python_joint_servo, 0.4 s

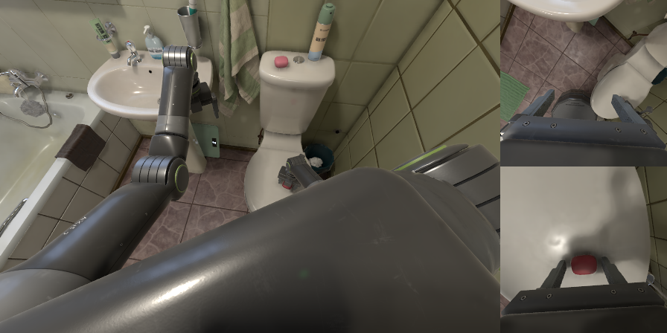R joints 5 13 56 15 -61 43, 380 -349 470, 1 0 -100, -76 -65 0, 68. L joints 56 -21 56 -7 -109 26, 597 -52 855, 0 0 -100, 0 -100 0, 110. Torso joints 673. Camera 114 -28 1364, 43 -19 -88, -40 -92 0
right.servo_j([0.089, 0.225, 0.976, 0.254, -1.069, 0.747])
right.gripper.move(0.068)
left.servo_j([0.972, -0.358, 0.970, -0.116, -1.902, 0.456])
left.gripper.move(0.110)
torso.move(0.673)

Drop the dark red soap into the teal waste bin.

right.gripper.move(0.042)
